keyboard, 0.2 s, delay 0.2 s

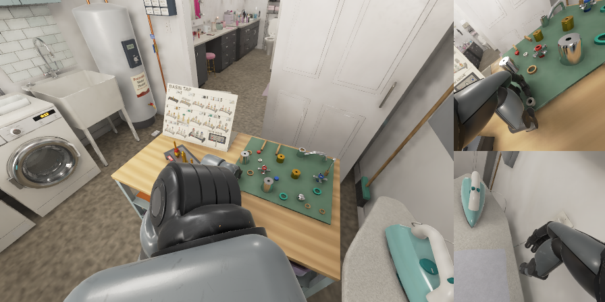R 519 442 -205, 0 100 0, 92 0 40, 34, tips 17 21 123, 26 72 125, 6 72 125, -15 72 121. L 29 662 505, 8 99 -7, -49 -2 -87, 13, tips 17 -26 107, 26 -67 108, 6 -44 74, -13 -40 66. Base. Head 77 43. Camera 1550, 0 68 74, 100 0 0

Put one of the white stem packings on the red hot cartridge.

L> x1 thumb 0 0 1 index 0 0 1
